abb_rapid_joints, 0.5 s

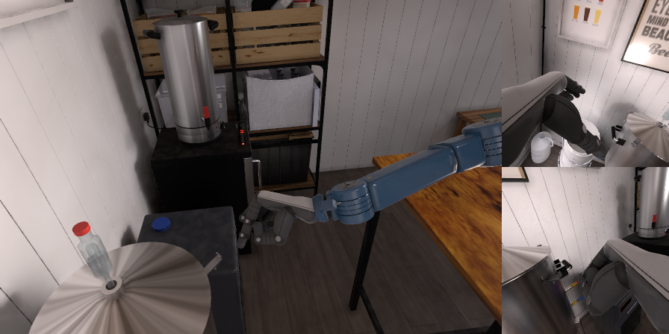R joints 9 59 -21 102 -3 -38 121, 814 -534 917, 72 31 -62, 55 -80 24, 0, tips 30 63 114, 25 67 176, 9 62 106, -15 57 94, -32 55 85. L joints 37 21 -29 127 7 -84 87, 768 66 1183, 55 -58 -60, -82 -53 -22, 136, tips 21 15 175, 30 -148 177, 6 -149 178, -18 -150 173, -40 -147 146. Torso joints 410. Camera 808 -28 1479, -4 -83 -56, -99 9 -6
T_ROB_R: MoveAbsJ [8.8,58.9,-20.7,102.1,-2.7,-38.3,120.6], vmax, fine, tool0;
T_ROB_R: g_MoveTo 0.0;
T_ROB_R: Set_thumb [29.8,62.9,113.7];
T_ROB_R: Set_index [24.6,66.8,176.5];
T_ROB_R: Set_middle [8.8,62.0,105.7];
T_ROB_R: Set_ring [-14.5,57.5,94.2];
T_ROB_R: Set_little [-31.8,54.8,84.6];
T_ROB_L: MoveAbsJ [37.3,21.5,-29.1,127.4,7.3,-84.2,87.1], vmax, fine, tool0;
T_ROB_L: g_MoveTo 136.3;
T_ROB_L: Set_thumb [21.3,15.4,175.3];
T_ROB_L: Set_index [29.9,-148.5,177.0];
T_ROB_L: Set_middle [5.6,-149.0,177.9];
T_ROB_L: Set_ring [-17.8,-150.0,172.6];
T_ROB_L: Set_little [-39.9,-147.0,145.9];
Set_torso [409.7];

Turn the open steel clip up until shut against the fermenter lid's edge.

T_ROB_R: MoveAbsJ [12.1,55.9,-23.2,98.2,-3.6,-35.3,118.1], vmax, fine, tool0;
T_ROB_R: Set_thumb [29.8,62.9,113.6];
T_ROB_R: Set_index [24.1,67.6,177.3];
T_ROB_R: Set_middle [9.0,61.9,106.6];
T_ROB_R: Set_little [-31.2,54.6,84.2];
T_ROB_L: MoveAbsJ [37.2,21.5,-29.1,127.5,7.4,-84.2,87.1], vmax, fine, tool0;
